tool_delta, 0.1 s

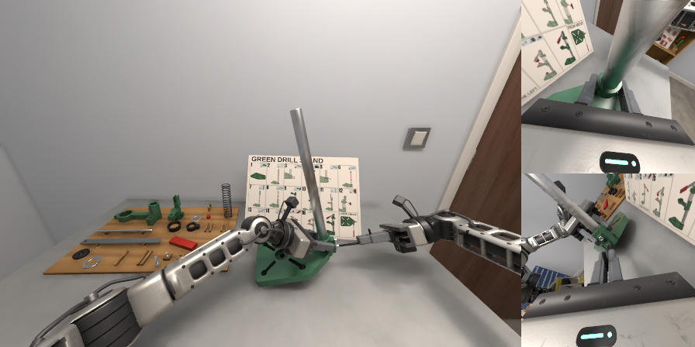R 281 343 382, -96 27 6, 20 54 82, 4. L 175 351 385, 89 38 23, 28 -9 -95, 38. Base. Head -5 21. Camera 446, 0 36 93, 100 0 0

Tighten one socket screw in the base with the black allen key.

R500501500499500541496 L502501499500501501463 B500500500 E500500
